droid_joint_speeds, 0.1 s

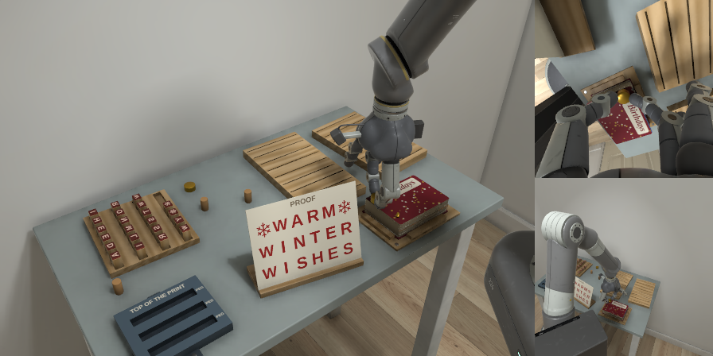R joints 37 16 -22 131 1 40 4, 278 -329 67, 1 0 -100, 16 -99 0, 18, tips 0 -22 175, 30 107 170, 0 19 177, -30 108 170. Torso joints 698. Base. Camera 445 464 692, 5 -80 -60, -100 -4 -2

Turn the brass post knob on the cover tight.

[-0.40, 0.05, -0.44, 0.01, 0.21, 0.02, 1.74, 0.98, 0.000, 0.000, 0.000, 0.000, -0.017, 0.007, 0.000, 0.000, 0.000, 0.000, -0.009, 0.004, 0.000, 0.000, 0.000, 0.00]
